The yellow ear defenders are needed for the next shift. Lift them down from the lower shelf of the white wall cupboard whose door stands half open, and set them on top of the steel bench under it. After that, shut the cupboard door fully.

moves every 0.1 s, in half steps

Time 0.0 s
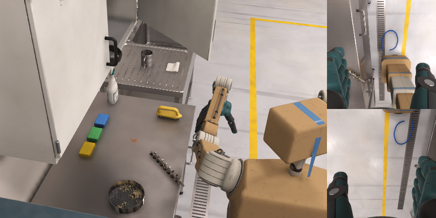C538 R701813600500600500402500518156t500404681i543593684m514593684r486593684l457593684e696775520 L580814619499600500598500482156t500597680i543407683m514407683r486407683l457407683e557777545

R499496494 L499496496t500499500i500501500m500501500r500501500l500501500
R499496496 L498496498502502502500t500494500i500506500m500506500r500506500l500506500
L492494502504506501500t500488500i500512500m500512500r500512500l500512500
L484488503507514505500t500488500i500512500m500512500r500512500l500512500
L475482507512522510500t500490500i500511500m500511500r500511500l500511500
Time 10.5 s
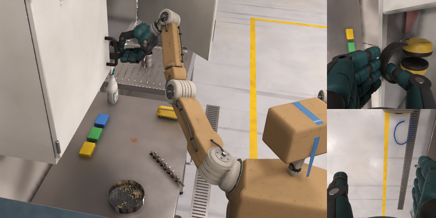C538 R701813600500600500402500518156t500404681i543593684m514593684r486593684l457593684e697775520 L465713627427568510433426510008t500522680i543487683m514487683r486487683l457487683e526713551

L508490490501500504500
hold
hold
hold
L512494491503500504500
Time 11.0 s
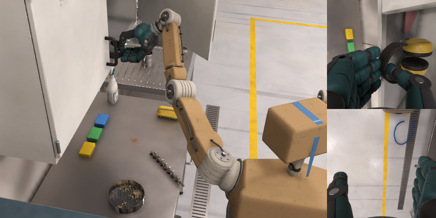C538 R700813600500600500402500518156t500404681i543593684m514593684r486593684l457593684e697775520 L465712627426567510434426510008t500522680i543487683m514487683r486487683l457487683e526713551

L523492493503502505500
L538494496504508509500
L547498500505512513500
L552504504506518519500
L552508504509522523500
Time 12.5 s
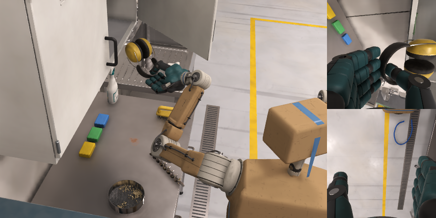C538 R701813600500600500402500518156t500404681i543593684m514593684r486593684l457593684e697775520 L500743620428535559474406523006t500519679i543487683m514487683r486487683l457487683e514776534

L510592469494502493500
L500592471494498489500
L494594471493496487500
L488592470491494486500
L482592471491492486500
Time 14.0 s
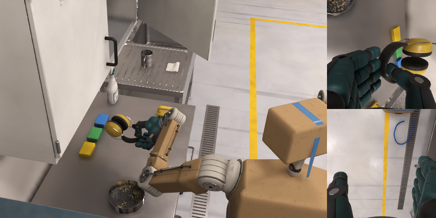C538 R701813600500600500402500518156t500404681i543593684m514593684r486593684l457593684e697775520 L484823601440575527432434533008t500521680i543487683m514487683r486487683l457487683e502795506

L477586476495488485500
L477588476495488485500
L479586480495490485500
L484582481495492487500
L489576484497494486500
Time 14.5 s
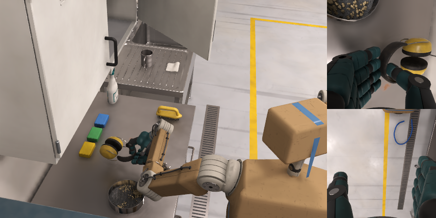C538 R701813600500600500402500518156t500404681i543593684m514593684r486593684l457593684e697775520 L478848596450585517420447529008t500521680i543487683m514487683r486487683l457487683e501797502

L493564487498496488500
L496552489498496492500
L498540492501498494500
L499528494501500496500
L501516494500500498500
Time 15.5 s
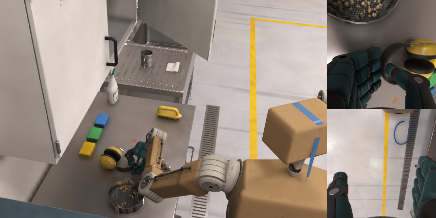C538 R701813600500600500402500518156t500404681i543593684m514593684r486593684l457593684e697774520 L476863594457589514415455528006t500520680i543488683m514488683r486488683l457488683e503799501

L502494498
hold
L502494500
L500494500
L500494500
hold
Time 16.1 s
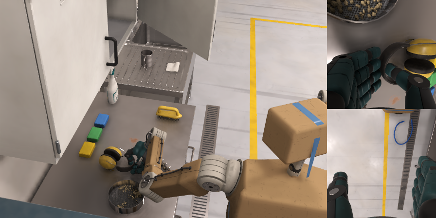C538 R701813600500600500402500518156t500404681i543593684m514593684r486593684l457593684e697774520 L476863595457589514415455528006t500520680i543488683m514488683r486488683l457488683e503798502

hold
hold
L502498498500500498500
L500504498499500494500
L500508498498500492500
L499510496498500490500
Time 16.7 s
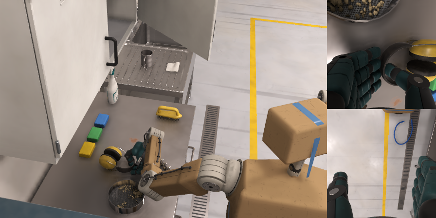C538 R701813600500600500402500518156t500404681i543593684m514593684r486593684l457593684e697774520 L476865595462592513413460528005t500519679i543488683m514488683r486488683l457488683e503797503

L499508496498500492500
L499506496496500493500t500490496i500506498m500507497r500507497l500506498
Lt500497499i500502499m500502499r500502499l500502499
L502496498t500501500i500499500m500499500r500499500l500499500
Lt500502500i500498500m500498500r500498500l500498500
Lt500503500i500498500m500498500r500498500l500498500
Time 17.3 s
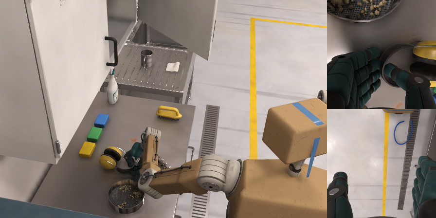C538 R701813600500600500402500518156t500404681i543593684m514593684r486593684l457593684e697774520 L476867595466593511411464529008t500520679i543486683m514486683r486486683l457486683e502796504

Lt500503500i500498500m500498500r500498500l500498500
Lt500507501i500493500m500493500r500493500l500493500
Lt500510501i500489500m500489500r500489500l500489500
Lt500507501i500490500m500490500r500490500l500490500
hold
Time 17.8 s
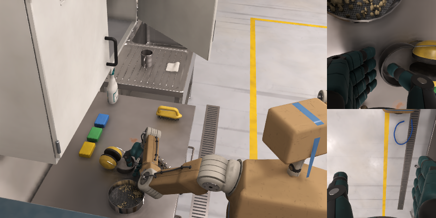C538 R701813600500600500402500518156t500404681i543593684m514593684r486593684l457593684e697774520 L476867595466593511411464529026t500528680i543475684m514475684r486475684l457475684e502796504

hold
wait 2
L502494498
L502492498t500501500
L501490496
L501490496
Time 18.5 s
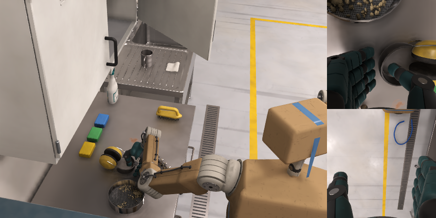C538 R701813600500600500402500518156t500404681i543593684m514593684r486593684l457593684e697774520 L476866595466593511411464529029t500529680i543474684m514474684r486474684l457474684e502796504

hold
hold
hold
L504490497500500502500
L505480497
L507464496503500505500
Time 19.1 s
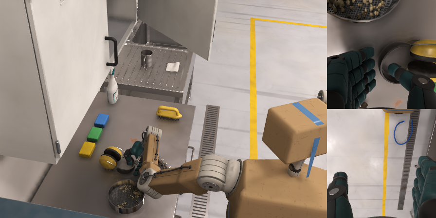C538 R701813600500600500402500518156t500404681i543593684m514593684r486593684l457593684e697774520 L476864595465593511412463529029t500529680i543474684m514474684r486474684l457474684e502796504

L510450498504500509500
L517434503505502515500
L524422507506504519500
L532414518506504521500
L538412527507504523500
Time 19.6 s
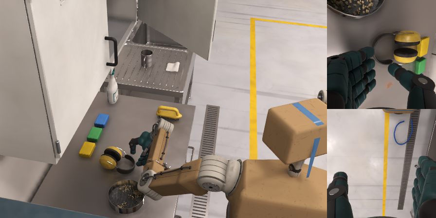C538 R701813600500600500402500518156t500404681i543593684m514593684r486593684l457593684e697774521 L482845598451585518420448529029t500529680i543474684m514474684r486474684l457474684e502797503

L546410533509504525500
L549410537511502524500t500498500i500503500m500503500r500503500l500503500
L551412540513502522500t500495500i500505500m500505500r500505500l500505500
L556416544513502522500i500505500m500505500r500505500l500505500
L559418547513502522500t500496500i500505500m500505500r500505500l500505500
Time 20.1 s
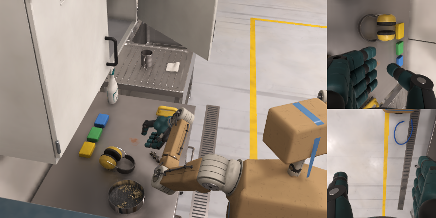C538 R701813600500600500402500518156t500404681i543593684m514593684r486593684l457593684e697774520 L495822609436571528433430524021t500526680i543478683m514478683r486478683l457478683e515800512

L561422547512502520500t500496500i500504500m500504500r500504500l500504500
L563422546512502520500t500498500i500501500m500501500r500501500l500501500
L563424546512502520500t500492498i500503499m500503499r500503499l500503499
L565426546512502520500t500499500i500501500m500501500r500501500l500501500
L567428545512504520500t500494498i500503499m500503499r500503499l500503499
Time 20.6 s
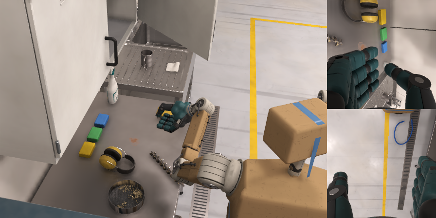C538 R701813600500600500402500518156t500404681i543593684m514593684r486593684l457593684e696775520 L512802623425556537447417517013t500521679i543482683m514482683r486482683l457482683e536799524

L566430543512504520500t500500501i500500501m500500501r500500501l500500501
L566428543512506520500t500497500i500501500m500501500r500501500l500501500
L568428543510506520500t500502501i500499500m500499500r500499500l500499500
L566430541511506522500i500499500m500499500r500499500l500499500
L568428543511508524500
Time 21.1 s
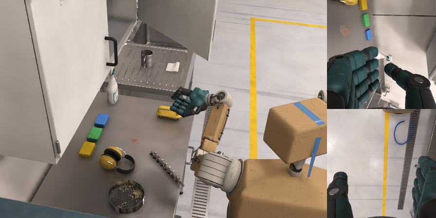C538 R701813600500600500402500518156t500404681i543593684m514593684r486593684l457593684e696775520 L530784635418536545464407510013t500520680i543482683m514482683r486482683l457482683e556793533

L565430540511508522500
L565428540511510524500
L563426540512510526500
L563426538512510526500
L561424536512510526500
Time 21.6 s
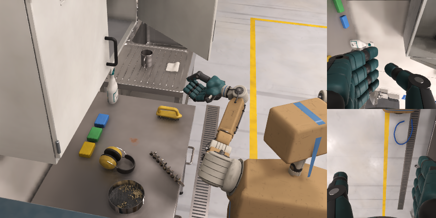C538 R701813600500600500402500518156t500404681i543593684m514593684r486593684l457593684e696775520 L548764647417512554487401503013t500521680i543482683m514482683r486482683l457482683e570784538

L558424535512510528500
L556420531512510530500
L551418528512510530500
L546414527512510530500
L540410524514510530500
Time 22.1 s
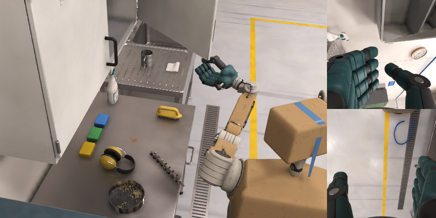C538 R701813600500600500402500518156t500404681i543593684m514593684r486593684l457593684e696775520 L563742657422482560515402491014t500521680i543482683m514482683r486482683l457482683e579774543

L531406520516508527500
L519402514517506525500
L512400508519504525500
L502410502519504521500
L497424496515502515500
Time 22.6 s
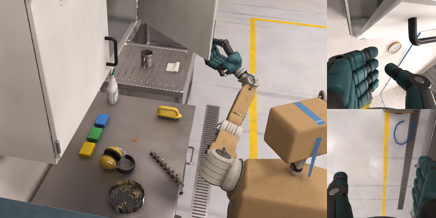C538 R701813600500600500402500518156t500404681i543593684m514593684r486593684l457593684e697775520 L568717661430457557535410474014t500521680i543482683m514482683r486482683l457482683e580763547

L492444491512500510500
L492464491508502507500
L494482493505502503500
L496492493502500502500
hold
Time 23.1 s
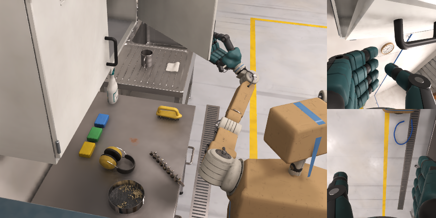C538 R701813600500600500402500518156t500404681i543593684m514593684r486593684l457593684e697775520 L567710661433451555539413469014t500521680i543482683m514482683r486482683l457482683e579760549

hold
L494498489
L487498488500498500500
L479496486502496500500
L470494482504494501500
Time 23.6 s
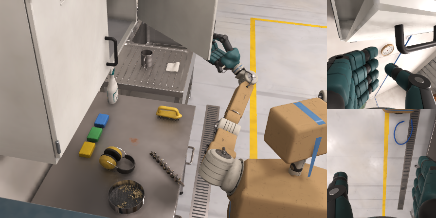C538 R701813600500600500402500518156t500404681i543593684m514593684r486593684l457593684e697775520 L565710660432450553540413469014t500521680i543482683m514482683r486482683l457482683e578761549

L461498478504492501500
L452498473504488501500
L443496471506486501500
L434494467507486503500
L423496463507484503500
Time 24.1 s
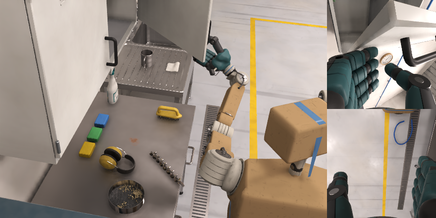C538 R701813600500600500402500518156t500404681i543593684m514593684r486593684l457593684e697775520 L550710653427446543545416470014t500521680i543482683m514482683r486482683l457482683e571766549

L419498462509484502500
L417496462509484502500
L419496464507486503500
L421496465505486503500
L421498465504486501500
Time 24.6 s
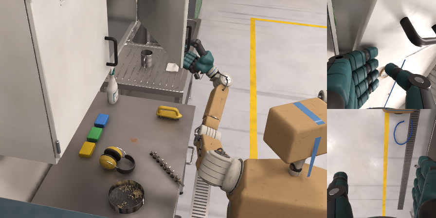C538 R701813600500600500402500518156t500404681i543593684m514593684r486593684l457593684e697775520 L528710645424442529551419472014t500521680i543482683m514482683r486482683l457482683e558771548

L419496466504488501500
L420496468504490501500
L418496470502492502500
L418496470502494502500
L421496472502494502500
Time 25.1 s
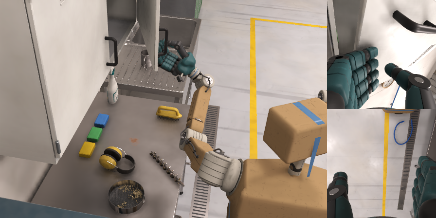C538 R701813600500600500402500518156t500404681i543593684m514593684r486593684l457593684e697775520 L506710638423440522554420473014t500521680i543482683m514482683r486482683l457482683e543775545

L423496473500494502500
L425496475
L430496476
L436496477500498500500
L440496478498496500500
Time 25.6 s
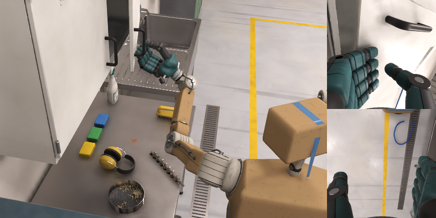C538 R700813600500600500402500518156t500404681i543593684m514593684r486593684l457593684e697775520 L486710633423440520556421475014t500521680i543482683m514482683r486482683l457482683e528776541

L449496480
L453496481
L460496484
L464496485498500500500
L470494486
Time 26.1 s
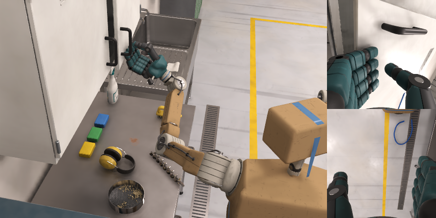C538 R701813600500600500402500518156t500404681i543593684m514593684r486593684l457593684e697775520 L474710630423440520556421477014t500521680i543482683m514482683r486482683l457482683e519776537

L472496485
L477496486500498500500
L477496488
L479494488
L483496489498500500500
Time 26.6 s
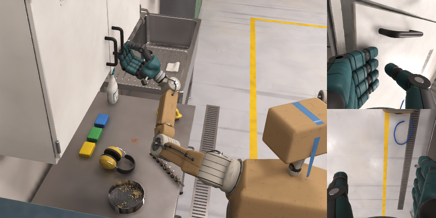C538 R701813600500600500402500518156t500404681i543593684m514593684r486593684l457593684e697775520 L467710628423440520557421478014t500521680i543482683m514482683r486482683l457482683e514775535

L490496490
L494496491
hold
hold
hold
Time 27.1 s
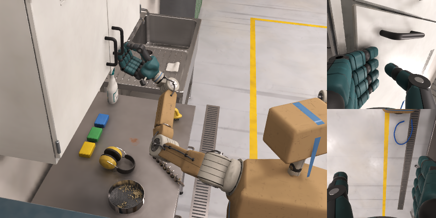C538 R701813600500600500402500518156t500404681i543593684m514593684r486593684l457593684e697775520 L466711628423439520557421478013t500521680i543482683m514482683r486482683l457482683e512775534

L508498490
L520504486
L540510477
L559516467t500503500i500496500m500496500r500496500l500496500
L570520455t500509500i500491500m500491500r500491500l500491500
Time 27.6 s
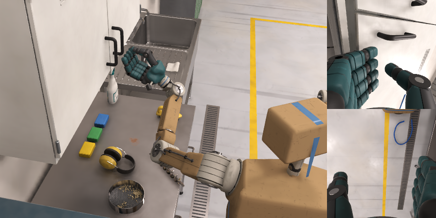C538 R701813600500600500402500518156t500404681i543593684m514593684r486593684l457593684e697775520 L475715623423440521556420479017t500522680i543480683m514480683r486480683l457480683e514780531

L576522441t500514500i500486500m500486500r500486500l500486500
L573522430t500518500i500484500m500484500r500484500l500484500
L566522423502498502500t500520500i500483500m500483500r500483500l500483500
L557518429t500521500i500482500m500482500r500482500l500482500
L549514439t500521500i500481500m500481500r500481500l500481500
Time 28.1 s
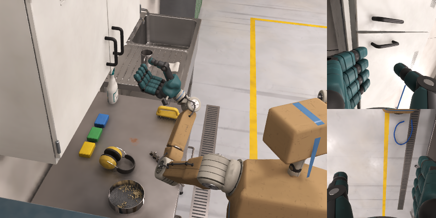C538 R701813600500600500402500518156t500404681i543593684m514593684r486593684l457593684e697775520 L492721605423440521556420479064t500546680i543455684m514455684r486455684l457455684e518795521

L536510458t500521500i500481500m500481500r500481500l500481500
L523504473t500521500i500481500m500481500r500481500l500481500
L511498485t500521500i500482500m500482500r500482500l500482500
Lt500521500i500483500m500483500r500483500l500483500
Lt500521500i500486500m500486500r500486500l500486500
